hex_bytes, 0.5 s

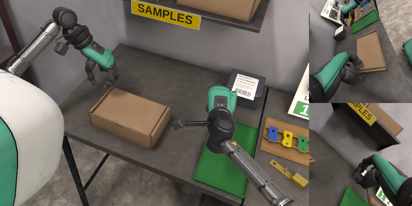R 199 587 582, 18 79 59, 11 -61 79, 18, tips 15 32 123, 23 64 125, 6 65 125, -10 40 65, -22 39 59. L -150 572 643, -14 99 0, -99 -14 6, 24, tips 15 -28 124, 23 -66 125, 6 -66 125, -10 -40 66, -22 -39 59. Base. Camera 1549, 2 71 70, 100 -3 0

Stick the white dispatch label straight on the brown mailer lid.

4D28A99F446B6E1A2ABB88008008008008008008008008008008008008008008007E18177FF8047F983CBD48008008008008008008008008008008017F1800800800800800800
